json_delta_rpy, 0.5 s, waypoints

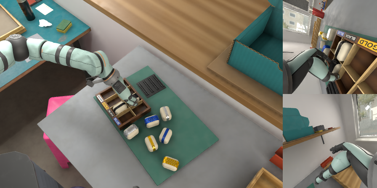R 452 -254 400, 69 56 -45, 67 -73 12, 81, tips 13 -10 103, 18 89 104, 3 90 105. L 560 183 46, 43 7 -90, -15 99 1, 26, tips 13 -13 104, 13 -67 105, 6 -36 61. Base. Camera 406 -331 863, 20 52 -83, 90 -43 -6

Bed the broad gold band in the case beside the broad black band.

{"right": {"position": {"x": 0.3, "y": -0.2, "z": -0.2}, "rotation": {"roll": -0.4, "pitch": -0.3, "yaw": 0.0}}, "left": {"position": {"x": 0.4, "y": -14.6, "z": 30.1}, "rotation": {"roll": -0.3, "pitch": -0.1, "yaw": 0.0}, "grip": 0.35, "thumb": {"thumb_x": 0.2, "thumb_y": 2.0, "thumb_z": 0.0}, "index": {"index_x": -0.3, "index_y": -1.1, "index_z": 0.0}, "middle": {"middle_x": 0.0, "middle_y": -0.1, "middle_z": 0.3}}, "base": {"forward": 0.1, "left": -0.1, "turn_left": 0.0}}
